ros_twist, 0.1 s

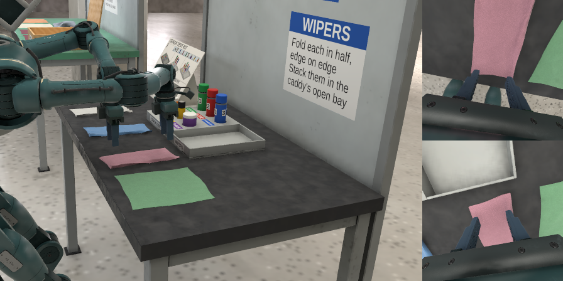R 547 -54 941, 7 0 -100, 0 -100 0, 50. L 361 -54 940, 1 1 -100, 0 -100 -1, 50. Base. Camera -10 -1517 1500, 42 84 -35, 90 -43 5

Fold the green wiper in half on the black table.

right_twist: {linear: {x: 0.000, y: 0.005, z: 0.008}, angular: {x: 0.00, y: 0.00, z: 0.00}}
right_gripper: {position: 0.050}
left_twist: {linear: {x: 0.000, y: 0.000, z: 0.000}, angular: {x: 0.00, y: 0.00, z: 0.00}}
left_gripper: {position: 0.050}
cmd_vel: {linear: {x: 0.000, y: 0.000}, angular: {z: 0.00}}
